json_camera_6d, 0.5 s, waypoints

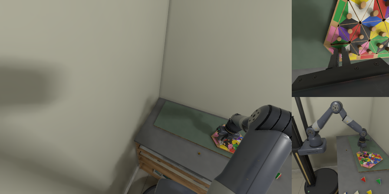R 549 309 732, -1 76 65, 96 19 -21, 11. Base. Camera 768, 0 -75 -66
{"arm": {"position": [0.549, 0.309, 0.732], "rotation": [0.284, -0.624, 0.728, 0.959, 0.191, -0.210], "gripper": 0.011}, "base": [0.000, 0.000, 0.000]}

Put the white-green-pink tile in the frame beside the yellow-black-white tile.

{"arm": {"position": [0.549, 0.318, 0.740], "rotation": [0.273, -0.628, 0.729, 0.962, 0.183, -0.202], "gripper": 0.000}, "base": [0.000, 0.000, 0.001]}
